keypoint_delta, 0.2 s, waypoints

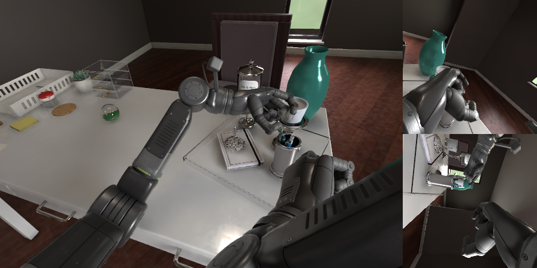R 191 284 192, 91 39 16, -5 -28 96, 30, tips 16 16 107, 16 78 108, 6 43 74, -10 40 66, -21 39 59. L 173 291 382, 67 37 -65, -72 11 -68, 27, tips 15 -18 107, 16 -76 108, 6 -44 74, -10 -40 65, -22 -40 58. Camera 479, -5 63 77, 100 7 0

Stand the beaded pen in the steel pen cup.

R500500500500499504500502495t500500501i500500500m500500500r500501500l500500499 L445480437496500497502499503t501502500i500499500m500500500r500500500l500501501
